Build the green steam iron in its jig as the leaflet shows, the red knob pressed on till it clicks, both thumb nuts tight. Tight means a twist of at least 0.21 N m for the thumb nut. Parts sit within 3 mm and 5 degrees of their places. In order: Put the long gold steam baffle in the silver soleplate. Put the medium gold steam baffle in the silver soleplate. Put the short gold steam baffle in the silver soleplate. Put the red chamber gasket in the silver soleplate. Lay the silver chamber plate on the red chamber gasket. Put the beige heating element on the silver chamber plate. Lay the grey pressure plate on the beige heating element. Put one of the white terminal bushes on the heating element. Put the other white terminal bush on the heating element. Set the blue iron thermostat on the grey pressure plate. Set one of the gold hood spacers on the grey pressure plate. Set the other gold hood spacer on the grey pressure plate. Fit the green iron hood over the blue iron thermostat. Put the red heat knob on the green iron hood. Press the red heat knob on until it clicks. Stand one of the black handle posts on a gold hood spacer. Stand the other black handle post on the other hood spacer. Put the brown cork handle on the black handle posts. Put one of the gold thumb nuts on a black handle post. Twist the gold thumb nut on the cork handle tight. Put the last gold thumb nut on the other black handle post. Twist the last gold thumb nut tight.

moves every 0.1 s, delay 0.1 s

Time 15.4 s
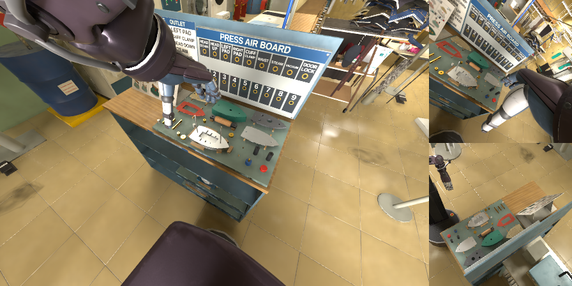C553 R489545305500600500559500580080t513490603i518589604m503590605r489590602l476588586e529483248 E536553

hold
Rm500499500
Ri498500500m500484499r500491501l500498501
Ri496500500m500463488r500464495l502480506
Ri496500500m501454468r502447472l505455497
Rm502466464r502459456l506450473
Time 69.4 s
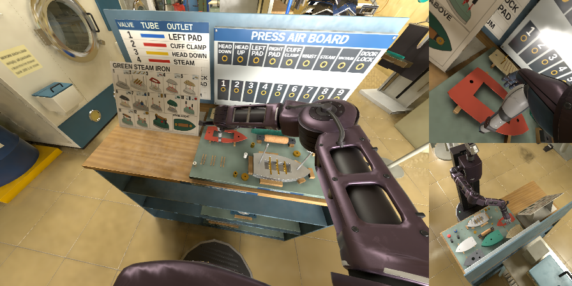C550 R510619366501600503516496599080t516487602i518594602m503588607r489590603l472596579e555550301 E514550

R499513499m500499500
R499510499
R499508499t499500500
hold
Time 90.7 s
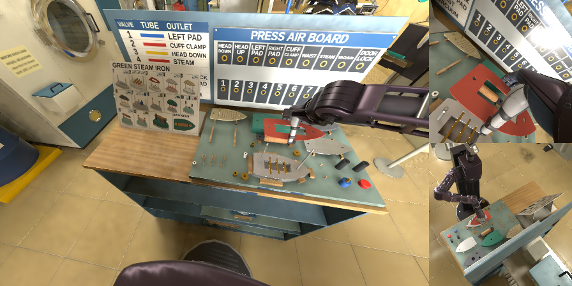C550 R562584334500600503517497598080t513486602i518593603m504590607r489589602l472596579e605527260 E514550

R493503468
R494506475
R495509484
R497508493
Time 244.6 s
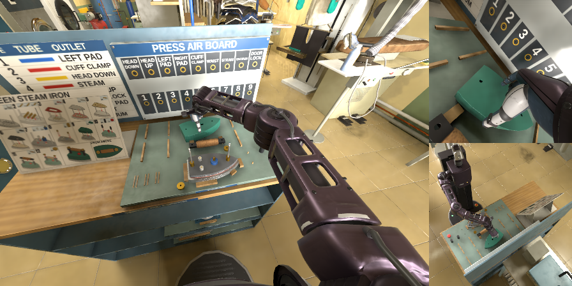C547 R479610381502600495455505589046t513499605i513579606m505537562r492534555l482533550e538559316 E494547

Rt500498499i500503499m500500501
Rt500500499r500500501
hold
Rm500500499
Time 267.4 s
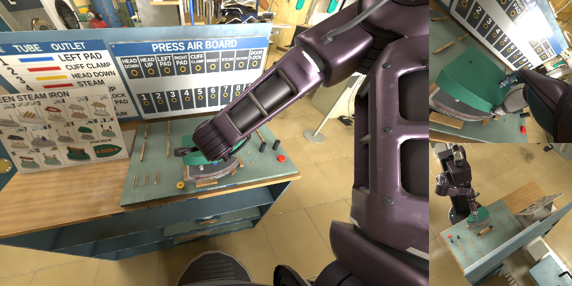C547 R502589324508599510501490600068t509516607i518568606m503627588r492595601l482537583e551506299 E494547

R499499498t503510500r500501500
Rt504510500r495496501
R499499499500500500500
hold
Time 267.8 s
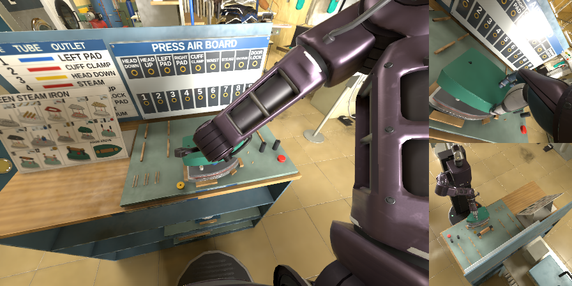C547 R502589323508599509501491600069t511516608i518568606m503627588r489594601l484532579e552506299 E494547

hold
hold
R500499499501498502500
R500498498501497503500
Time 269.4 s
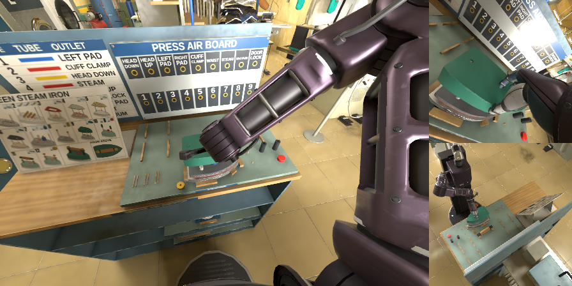C547 R502589323507599511493490599069t511516608i518568606m503627588r489593601l484532579e555506299 E494547

R499505500e496501502
R499507500
R499507499
R499505499
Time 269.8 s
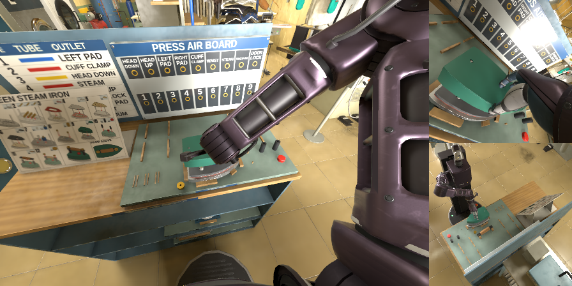C547 R502591324507599511493490599069t511516608i518568606m503627588r489593601l484532579e554507300 E494547

hold
hold
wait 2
R499507499
R499516499
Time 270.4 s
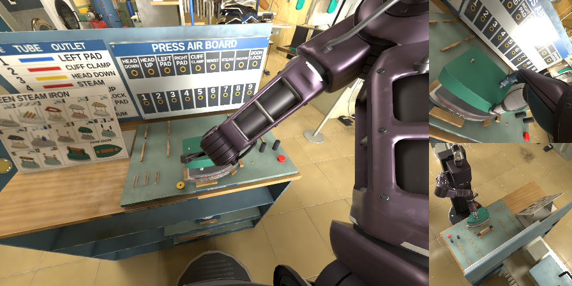C547 R502592324507599511493490599069t511516608i518568606m503627588r489593601l484532579e553509301 E494547

R499523499
R499524499
R499520499
R499514499
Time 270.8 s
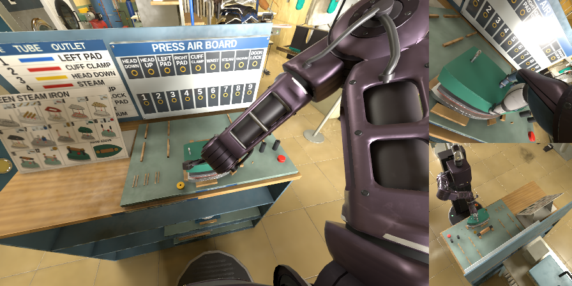C547 R502601324507599511493490599069t511516608i518568606m503627588r489593601l484532579e550515306 E494547

R499509499
R499506498
R499504498
R499501499
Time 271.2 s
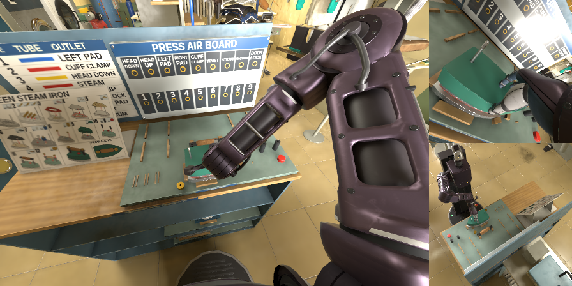C547 R502605324507599511493490599069t511516608i518568606m503627588r489593601l484532579e549518307 E494547

hold
Rt499511499
Rt498511499
Rt498511499
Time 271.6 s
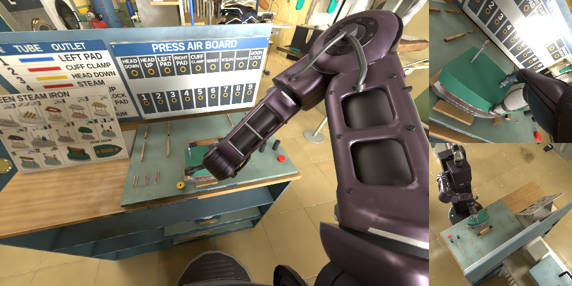C547 R502605324507599511493489599069t510516607i518568606m503627588r489593601l484532579e549518307 E494547

hold
hold
Rt501493499i500505500
Rt504492497i500508500
Rt506492497i500510499
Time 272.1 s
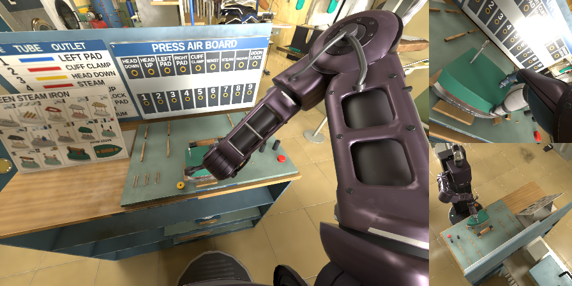C547 R502605324507599511493489599075t511512607i518572606m503627588r488593601l484532579e549518307 E494547

Rt503495498i500504500
Rt499498499i500498500
Ri500496500
Rt498500500i500496500
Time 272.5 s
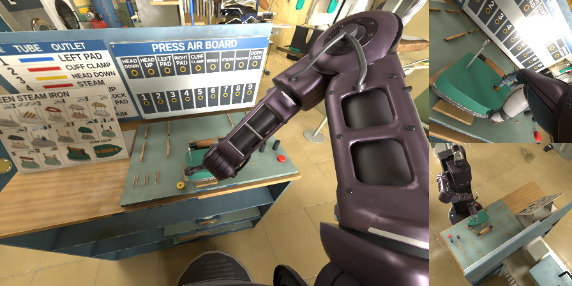C547 R502605324507599511493490599080t513508604i518574606m503627588r488593601l484532579e549518307 E494547

R499500499
hold
hold
R499489499
R499477499e505480488
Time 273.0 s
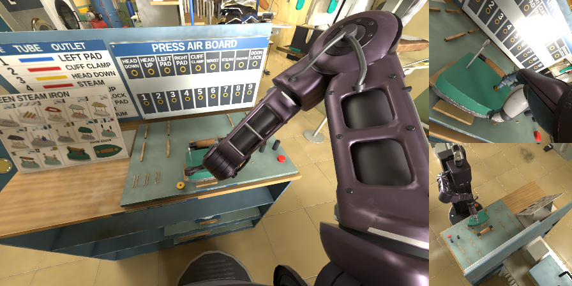C547 R502604324507599511493490599079t512507605i518572606m503627588r488593601l484532579e550517307 E494547

R499464499e509470480
R499456499
R499457498
R499465499
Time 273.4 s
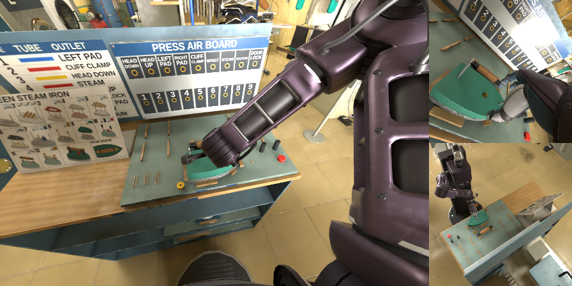C547 R502589324506599511493489599079t512507605i518572606m503627588r488593601l484532579e554506298 E494547

R499479499
hold
hold
R498500500
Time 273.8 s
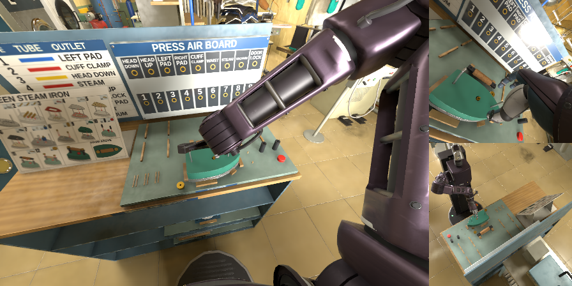C547 R502584323507599511493490599079t512507605i518572606m503627588r488593601l484532579e556503295 E494547

hold
Rt500499500i500501500
Rt500496500i500505500m501495505r500493502l500500499
Rt500489500i501512500m501483512r500471499l501498494
Rt501485499i502514499m502471515r502445476l501497484
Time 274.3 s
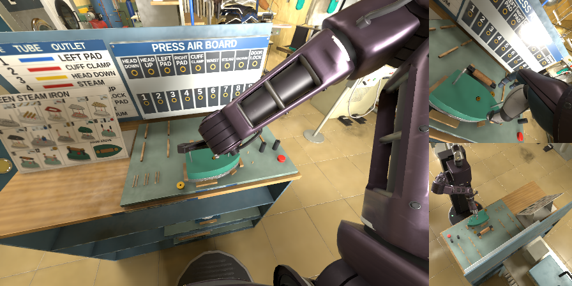C547 R502584324507599511493490599080t512503605i518578606m504620594r488581603l484532577e556503295 E494547

Rt501487498i502511498m501471511r503453458l500499478
Rt501492499m501481506r502476459l498502481
Rm500491502
Ri500501500
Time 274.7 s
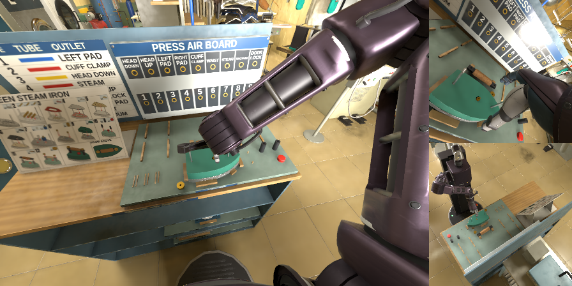C547 R502584324507599511493490599080t513489603i520589604m505591605r492534558l483532552e556503295 E494547

hold
Rr500500499l500500499
R503496500500501500500t500517501i500485501m500488500l500501498
R509490502500502500500
R522493505500505501500t500513500i500488500m500489500
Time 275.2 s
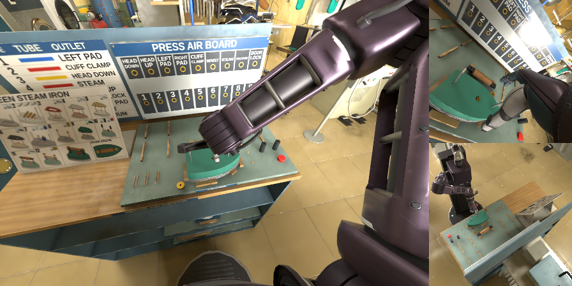C547 R503583324507599511494490599070t513499605i520580606m505583606r492533556l482532550e558502294 E494547

R538505509499510502500t500505500i500495500m500488500e531506493
R550515512498514502500t500506500i500495500m500490500
R554519514498515502500i500495500m500495500
R555521514498515502500t500506500i500498500
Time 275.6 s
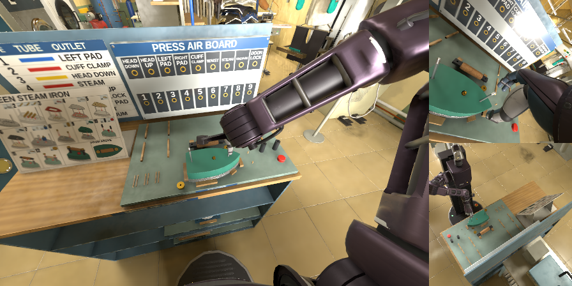C547 R518585328505600508508491599048t513509604i520571605m505569605r492533556l482533550e572507292 E494547

R555521513498515502500t501516498i499493499m500493498r500500498l500500499e548532492
R555520513498515501500t500505500i500497500m500496499r500500499l501500500e548534488
R555520513498515501500t499495500i501500500m500501500l500500501e546540485
R556520513499515502500t499491501i500502501m500503501r500500501l500500501e544543480
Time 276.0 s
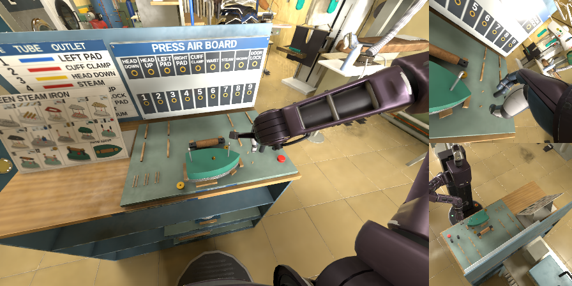C547 R540593333503600504528495596034t513519604i520566605m505565604r492533555l482533550e591520287 E494547

R555520513499515502500e539542478
R553520513498515502500e532540479
R548519512498516502500e522532484
R540524510499514501500e516529488
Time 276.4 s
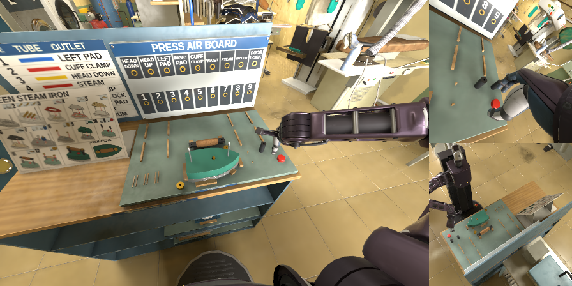C547 R561601338500600501547499588043t512511605i519567606m505567605r492533556l482533550e603535280 E494547

R530533507e511532493
R519535504e508529496
R509528502e504521499
R501517500e501512501
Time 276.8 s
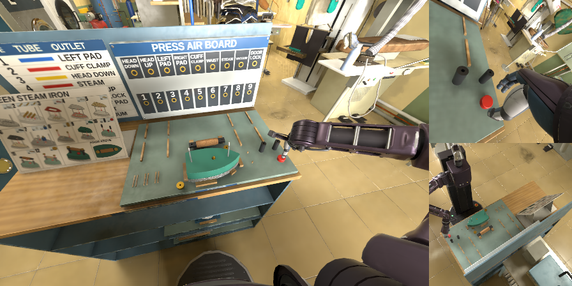C547 R573614341500600500555500583043t512511605i519567606m505567605r492533556l482533550e606546278 E494547

R498507499500500500500e501507500
hold
hold
hold
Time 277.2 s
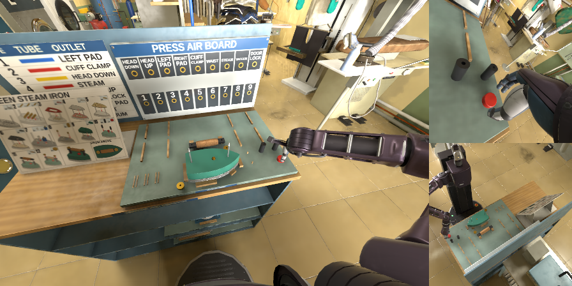C547 R573617341500600500555500583043t512511605i519567606m505567605r492533556l482533550e607548278 E494547

R499500500
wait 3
R498505500
R498511501
R498514502
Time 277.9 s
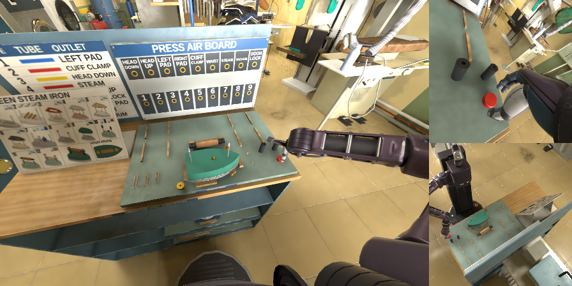C547 R573619341500600500555500583043t512511605i519567606m505567605r492533556l482533550e606548279 E494547

R498512501
R499507500
R499503499
hold
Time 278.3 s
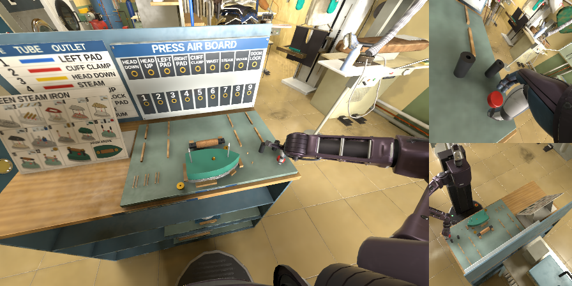C547 R572623342500600500555500583043t512511605i519567606m505567605r492533556l482533550e605550281 E494547

hold
Rt500506500i500495500m500495500
hold
Rt500506500i500494500m500495500
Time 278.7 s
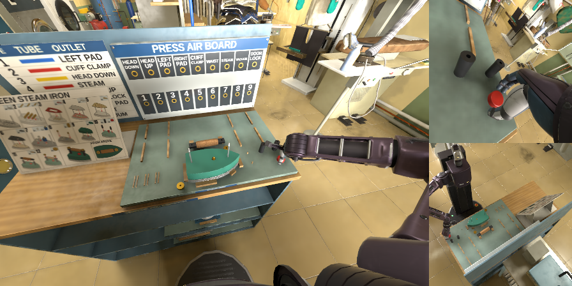C547 R572623342500600500555500583036t512515605i519564606m505564605r492533556l482533550e605550281 E494547

Rt500505500i500493500m500495500
Rt500504500i500493500m500495500
Rt500505500i500493500m500495500
Rt500500499i500499499m500495500
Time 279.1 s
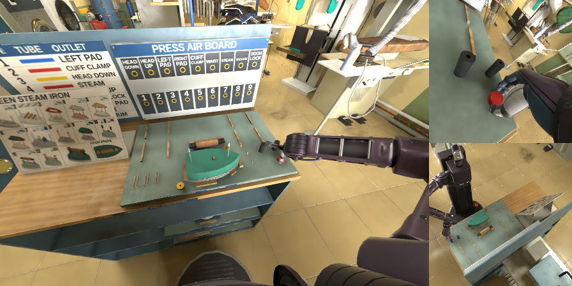C547 R572623342500600500555500583027t512518605i520558606m505558605r492533556l482533550e605550281 E494547

Rt501506499i500495499m500498500
Rt501515497i499491498m500496498r500500498l500500498
Rt502524493i499488496m500492496
R499499499t502525492i498487496m500491496r500500497l501500498
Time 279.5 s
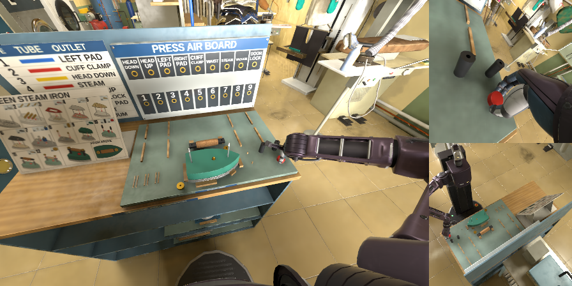C547 R572623342500600500555500583025t512519605i520556606m505557605r492533554l482533549e605550281 E494547

R499495499t503520494i498488496m500493497l501500498
R499490500t503516496i498490497m500494498r500500498
R498480500r500500498l500500498
R496471499r500500498l500500498
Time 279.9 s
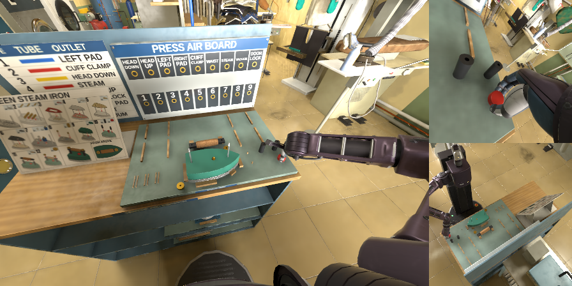C547 R572619342500600500555500583024t512520604i520557606m505557605r492533552l483533547e606549280 E494547

R488460497r500500498
R480455496500499500500r500500498l500501498
R472461495500493500500t502519495i499488497m500493498r500501498e495482503
R466471495500487500500t503521494i498487497
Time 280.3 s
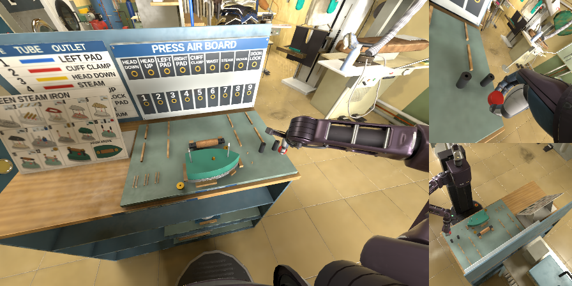C547 R566604341499600500553500585024t512520604i520557606m505557605r492533549l482534544e606543279 E494547

R457478494500483500500t502519495i498489497l500501499
R450479493500483500500t502517496m500494498r499501499
R445479492500483500500l500501499e479476520
R444478492500483500500i499490497e474470520
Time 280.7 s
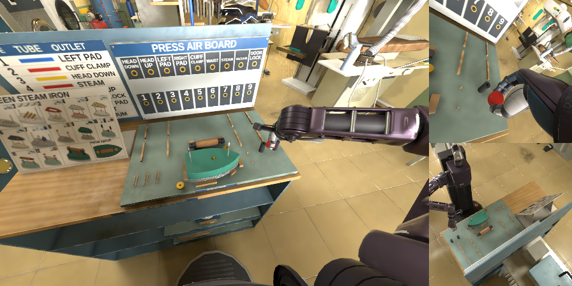C547 R548595338500600501532500595025t512519605i520556606m505557605r491535548l482535543e600536285 E494547

R444478491500483500500t503520495i499489497r500501499e472471519
R444478491500483500500t503522493i498488496m500492497e469471518
R445478491500483500500t503524493i498487496m500491497r500501499e467469515
R446479492499483500500e465472514
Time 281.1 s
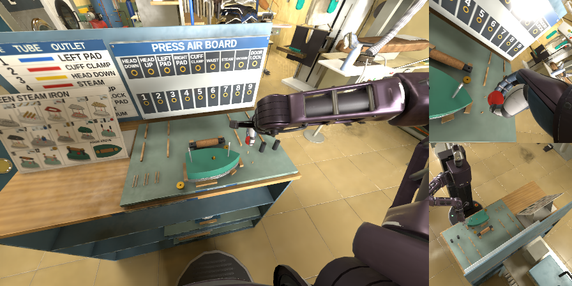C547 R527586335500600501510499600024t512520605i520557606m505557605r491536547l482535543e587523293 E494547

R450482492499482500500e472481511
R454487493500482501500t504523492e476489511
R459499494500485501500e476496513
R463513494500489501500
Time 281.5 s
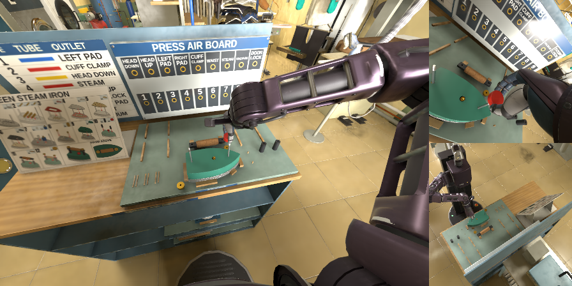C547 R509582333500600500487500599024t513520604i521557606m505557605r491536547l482535543e576517298 E494547

R472530495500494500500
R482539497t503516496i498489497m499494498
R492536499t503517496
R498526499t502516496
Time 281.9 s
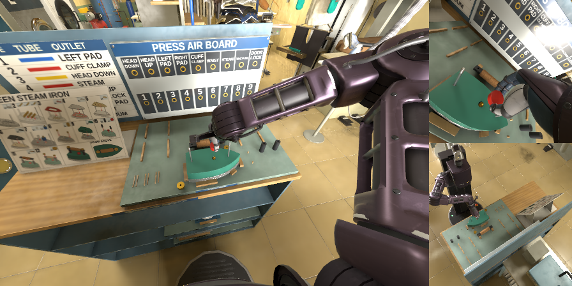C547 R501594332500600500482500598024t513519605i521557606m505556605r491536547l482535543e568524305 E494547

R500513498m500495498
Rt502517495
hold
hold
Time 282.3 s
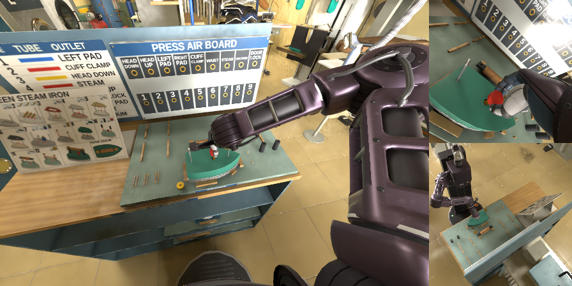C547 R501598331500600500482500598024t513519604i521557606m505556605r491536547l482535543e568526306 E494547

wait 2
R499505500
R498510500
R498513500
R499512500
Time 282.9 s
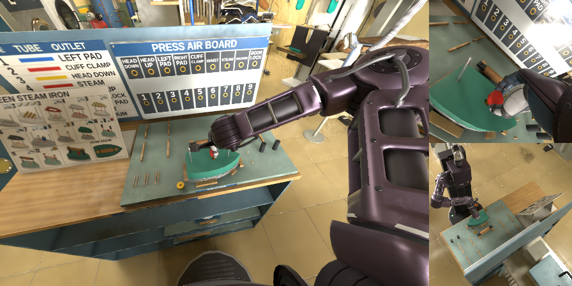C547 R501600332500600500482500598024t513519604i521557606m505556605r491536547l482535543e567528307 E494547

R499508500
hold
hold
hold
